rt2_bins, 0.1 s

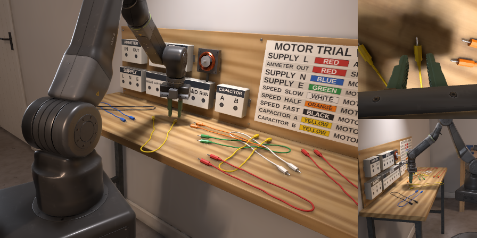R 512 239 863, 7 7 -100, 68 -73 0, 27. Base. Camera -32 -545 1187, 55 76 -34, 82 -57 5

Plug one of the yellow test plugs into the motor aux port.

0 124 120 144 128 128 128 193 128 128 128
